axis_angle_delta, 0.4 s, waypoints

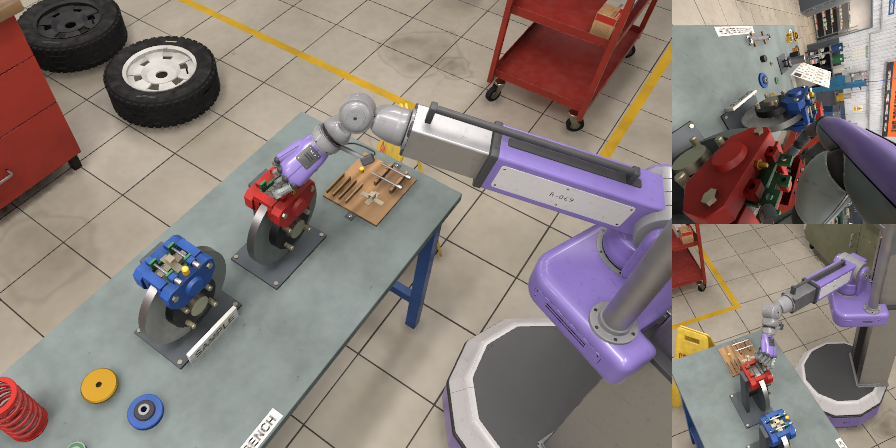R 534 567 281, 54 22 -81, -39 92 -1, 34, tips 16 9 116, 15 83 112, 7 33 70, -8 29 65, -17 31 57. Base. Camera -232 889 1214, 52 -31 -79, -51 -86 0

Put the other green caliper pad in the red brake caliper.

position: 0.0 0.0 -1.0; gripper: 1.9; thumb: 0.0 1.2 -0.1; index: 0.1 -1.0 -0.1; middle: 0.0 0.0 0.0; ring: 0.0 0.0 -0.1; little: 0.1 0.0 0.1
